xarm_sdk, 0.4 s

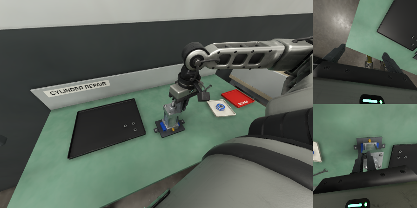R 298 -290 159, 0 0 -100, 4 100 0, 12. L 395 257 253, 0 0 -100, 0 -100 0, 110. Base. Head -33 45. Camera 108 -44 477, 59 -39 -71, -54 -84 0
right.set_servo_cartesian([297.8, -289.6, 159.3, 179.8, -0.1, 177.6])
right.set_gripper_position(93)
left.set_servo_cartesian([394.8, 256.9, 252.8, 180.0, 0.0, 0.0])
left.set_gripper_position(850)
base.move(0.0, 0.0, 0.0)
head.move(-33.0, 44.9)

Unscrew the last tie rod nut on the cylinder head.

right.set_servo_cartesian([299.1, -293.8, 159.3, 179.9, 0.1, 229.7])
right.set_gripper_position(0)
left.set_servo_cartesian([394.9, 256.8, 252.8, 180.0, 0.0, 0.0])
head.move(-32.9, 44.9)
